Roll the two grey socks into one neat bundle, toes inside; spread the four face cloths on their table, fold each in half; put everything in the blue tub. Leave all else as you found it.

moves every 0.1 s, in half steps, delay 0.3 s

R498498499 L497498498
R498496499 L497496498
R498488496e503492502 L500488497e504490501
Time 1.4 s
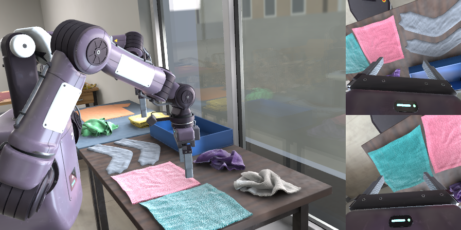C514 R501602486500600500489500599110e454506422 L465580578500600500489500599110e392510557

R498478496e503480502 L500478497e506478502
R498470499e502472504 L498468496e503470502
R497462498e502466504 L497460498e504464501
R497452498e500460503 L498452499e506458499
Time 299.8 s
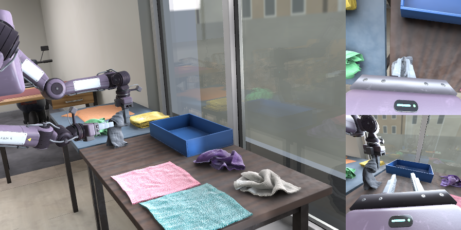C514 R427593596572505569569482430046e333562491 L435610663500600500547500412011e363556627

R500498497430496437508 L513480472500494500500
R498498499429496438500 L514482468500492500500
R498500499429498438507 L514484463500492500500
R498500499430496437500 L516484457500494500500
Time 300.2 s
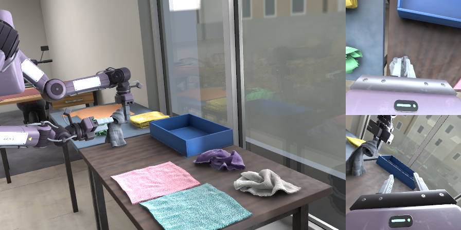C514 R427592596575503566550431447062e338564488 L437606659500600500551500414011e365557622

R498498499428496435503 L520484455500494500500
R498498499430498437500e543512485 L524486450502492501500
R498500499429498438500 L524488446500492500500
R498500499429496438500 L525490442500494500500
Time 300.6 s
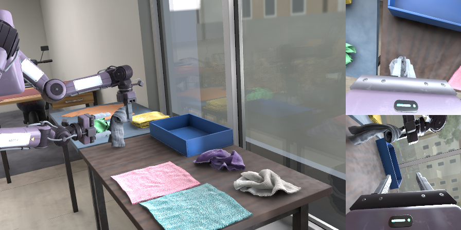C514 R427592596575503566514402489070e345567484 L440603652500600500555500416011e367557616

R498498499430496437505 L526490440500492500500
R498498499428498435500 L529490437500492500500
R498498499434498442500 L527492438500494500500
R498498499459498465500 L515496462500496500500e501500496
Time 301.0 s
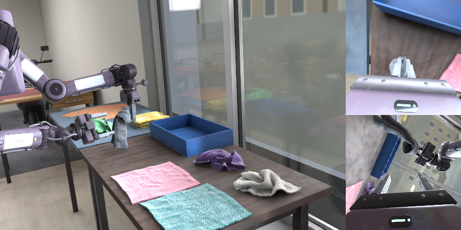C514 R427593596575503567462420547078e354569480 L447601639500600500559500419011e369556612

L504498488e488510499
R497498500 Le484512501
hold
Le488510503
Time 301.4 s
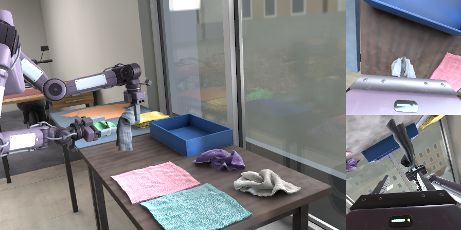C514 R428592596575504566440461570078e360570479 L452600629499600500562500422011e371555609

hold
Le489508505
R498498499498500496503 L498498496
R497498500472498474500 L510498473501496498500
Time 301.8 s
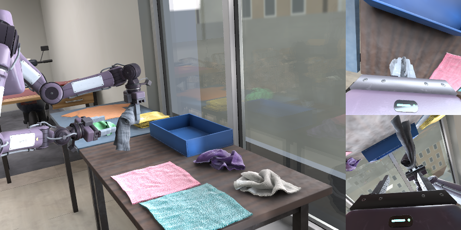C514 R427593596575504566440461570078e360570479 L451600629500600500562500422011e368558609

R497500500447498454500 L524496446500494500500
R498500499460498463500 L520496455
R500500497485498487503
R498498499497500498500
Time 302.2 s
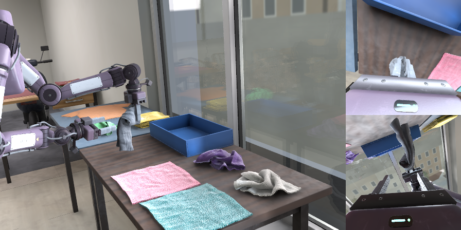C514 R427592596575503566435480574078e362570478 L453600625500600500563500422011e366559608

hold
hold
hold
R498500499
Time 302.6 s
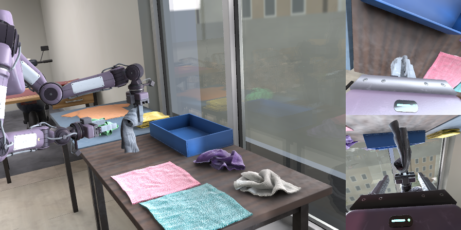C514 R428592596575504566434497575081e364570478 L456599621500600500564500423011e368558607

hold
hold
hold
hold
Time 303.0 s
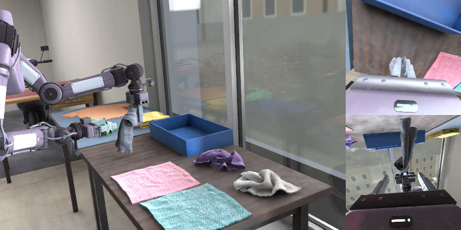C514 R427593596575504566434497575081e364570478 L455599621500600500564500423011e368558607

R497498500
L497500500
R497498500
hold
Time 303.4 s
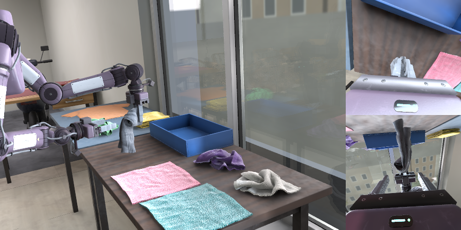C514 R427593596575504566434497575081e364570478 L455599621500600500564500423011e368558607

L497498500
hold
hold
hold
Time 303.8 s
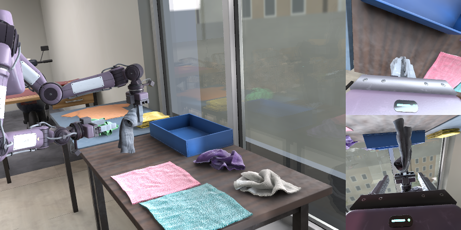C514 R427592596575504566434497575081e364570478 L455599621500600500564500423011e368558607

hold
hold
hold
hold
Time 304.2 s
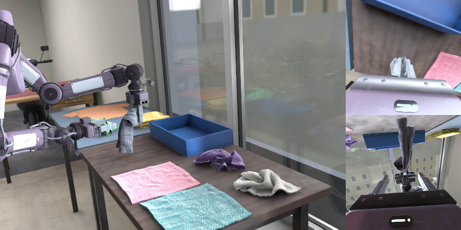C514 R427592596575504566434497575081e364570478 L455599621500600500564500423011e368558607

hold
R528502526
R558502550
R565502557498500499500
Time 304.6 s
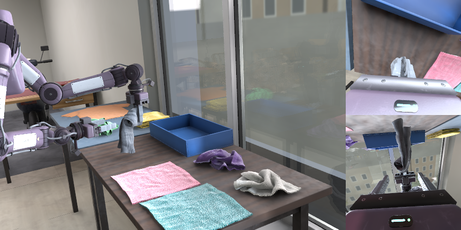C514 R427592596575504566434497575081e364570478 L455599621500600500564500423011e368558607

R557504551
R548502542498500499500
R541498535
R533498529498498499500
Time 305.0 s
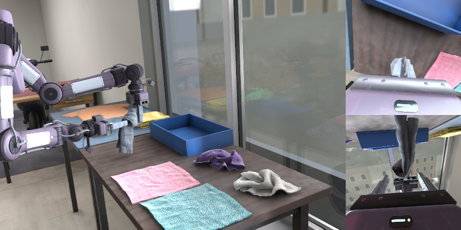C514 R439593606575503566434498575081e369573487 L455600621500600500564500423011e368558607

R525500523
R518500516498500499500
R511500508
hold
